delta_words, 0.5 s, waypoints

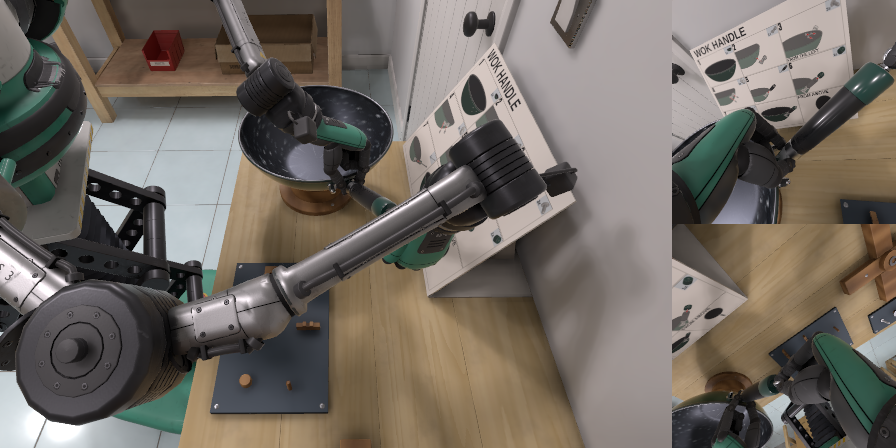R 78 416 341, -32 50 80, -2 84 -54, 0, tips 11 43 124, 17 47 124, 7 45 64, -10 43 57, -22 42 52. L 20 493 476, 10 98 -19, -92 1 -40, 0, tips 16 -37 123, 16 -55 125, 7 -45 63, -10 -44 55, -23 -42 51. Base. Camera 646, -1 78 62, 100 1 0

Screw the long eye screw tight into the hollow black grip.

R left 1 up 1 away 1 tipnear 2 cw 2 tipleft 4 open 1t505507498i501494498m500500500r500500500l500500499 L left 1 up 2 near 1 tipnear 1 cw 1 tipleft 1t502468484i507533480m500500500r499500500l500500500 B500500500
